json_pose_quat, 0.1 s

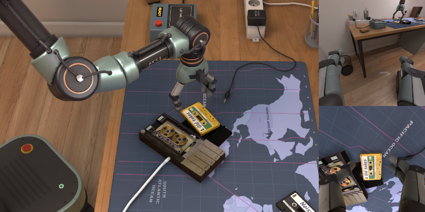R 441 -499 59, 2 -1 -100, 99 -15 2, 78, tips 0 -48 145, 12 47 147, -12 47 147. L 503 355 78, 33 -90 -28, -94 -33 -4, 126, tips 0 75 145, 12 -74 147, -12 -74 147. Camera -250 -1206 1137, 42 52 -75, 75 -66 -4
{"right": {"position": [0.441, -0.499, 0.059], "rotation": [0.010, 0.757, 0.653, 0.005], "gripper": 0.078, "thumb": [0.000, -0.048, 0.145], "index": [0.012, 0.047, 0.147], "middle": [-0.012, 0.047, 0.147]}, "left": {"position": [0.503, 0.355, 0.078], "rotation": [0.334, 0.643, -0.473, 0.501], "gripper": 0.126, "thumb": [0.000, 0.075, 0.145], "index": [0.012, -0.074, 0.147], "middle": [-0.012, -0.074, 0.147]}}

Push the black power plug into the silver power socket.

{"right": {"position": [0.441, -0.499, 0.063], "rotation": [0.009, 0.758, 0.653, 0.005], "gripper": 0.079, "thumb": [0.000, -0.049, 0.145], "middle": [-0.012, 0.048, 0.147]}}
